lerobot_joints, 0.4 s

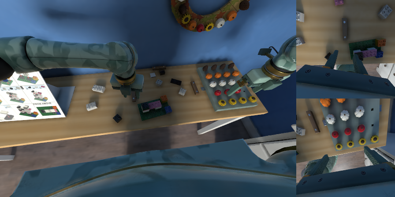R joints 22 103 -29 124 114 -81 52, 354 -445 140, 0 0 -100, 0 -100 0, 110. L joints 97 20 -98 112 113 -99 108, 410 32 119, 1 -1 -100, -26 -97 1, 47. Torso joints 254. Base. Camera 166 -8 529, 47 -6 -88, -13 -99 0
{"right_j1.pos": 22.0, "right_j2.pos": 103.4, "right_j3.pos": -28.5, "right_j4.pos": 123.7, "right_j5.pos": 114.3, "right_j6.pos": -80.6, "right_j7.pos": 51.8, "right_grip.pos": 100, "left_j1.pos": 97.3, "left_j2.pos": 19.8, "left_j3.pos": -97.9, "left_j4.pos": 112.0, "left_j5.pos": 112.7, "left_j6.pos": -99.1, "left_j7.pos": 108.5, "left_grip.pos": 42, "t1.pos": 254.0, "forward.pos": 0.0, "left.pos": 0.0, "turn_left.pos": 0.0}

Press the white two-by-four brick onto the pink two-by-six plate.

{"right_j1.pos": 21.9, "right_j2.pos": 103.3, "right_j3.pos": -28.5, "right_j4.pos": 123.7, "right_j5.pos": 114.2, "right_j6.pos": -80.7, "right_j7.pos": 51.9, "right_grip.pos": 100, "left_j1.pos": 92.3, "left_j2.pos": 29.4, "left_j3.pos": -91.7, "left_j4.pos": 109.3, "left_j5.pos": 113.3, "left_j6.pos": -104.4, "left_j7.pos": 69.4, "left_grip.pos": 42, "t1.pos": 254.2, "forward.pos": 0.0, "left.pos": -0.1, "turn_left.pos": 0.0}
